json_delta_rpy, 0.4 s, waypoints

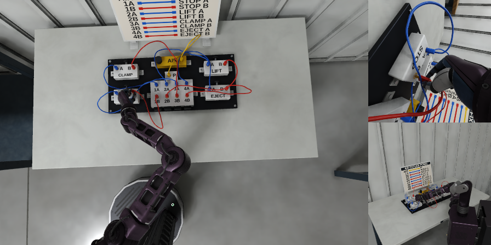R 463 -555 938, 17 -77 -61, 96 26 -6, 3, tips 14 28 104, 13 50 105, 6 38 53, -9 36 47, -19 35 43. Base. Camera 103 -521 2113, 8 -7 -99, -74 -67 -1

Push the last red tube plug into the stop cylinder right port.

{"arm": {"position": {"x": 0.2, "y": 0.1, "z": -2.5}, "grip": 0.00, "thumb": {"thumb_x": -0.2, "thumb_y": 11.0, "thumb_z": -3.7}, "index": {"index_x": 1.3, "index_y": -10.4, "index_z": -3.9}, "middle": {"middle_x": 0.0, "middle_y": 0.2, "middle_z": 0.7}, "ring": {"ring_x": -0.2, "ring_y": 0.1, "ring_z": -0.3}, "little": {"little_x": 0.3, "little_y": 0.0, "little_z": 0.0}}, "base": {"forward": -0.1, "left": 0.0, "turn_left": 0.0}}
